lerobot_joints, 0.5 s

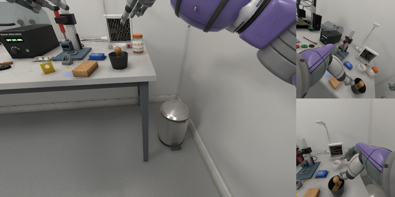R joints 146 20 -74 74 -132 63 -86, 776 2 205, 50 53 -69, 86 -41 31, 50, tips 15 14 124, 24 79 125, 6 79 126, -10 40 66. L joints 125 34 -30 91 41 -91 94, 719 202 234, 58 -60 -55, -70 -71 3, 57, tips 15 3 125, 15 -96 126, 6 -43 74, -10 -40 65. Torso joints 149. Camera 252 -10 234, 79 -9 -60, -12 -99 0
{"right_j1.pos": 145.5, "right_j2.pos": 20.4, "right_j3.pos": -74.4, "right_j4.pos": 74.4, "right_j5.pos": -132.4, "right_j6.pos": 62.9, "right_j7.pos": -86.1, "right_grip.pos": 52, "right_thumb_x.pos": 14.8, "right_thumb_y.pos": 14.5, "right_thumb_z.pos": 124.2, "right_index_x.pos": 24.0, "right_index_y.pos": 78.9, "right_index_z.pos": 125.1, "right_middle_x.pos": 6.2, "right_middle_y.pos": 79.2, "right_middle_z.pos": 125.6, "right_ring_x.pos": -9.9, "right_ring_y.pos": 40.3, "right_ring_z.pos": 66.0, "left_j1.pos": 124.6, "left_j2.pos": 34.4, "left_j3.pos": -30.1, "left_j4.pos": 91.4, "left_j5.pos": 41.2, "left_j6.pos": -90.6, "left_j7.pos": 93.6, "left_grip.pos": 60, "left_thumb_x.pos": 14.7, "left_thumb_y.pos": 2.7, "left_thumb_z.pos": 124.5, "left_index_x.pos": 15.3, "left_index_y.pos": -95.8, "left_index_z.pos": 125.7, "left_middle_x.pos": 6.2, "left_middle_y.pos": -43.3, "left_middle_z.pos": 73.9, "left_ring_x.pos": -10.3, "left_ring_y.pos": -40.4, "left_ring_z.pos": 65.5, "t1.pos": 149.1}

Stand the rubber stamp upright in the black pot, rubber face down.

{"done": true}
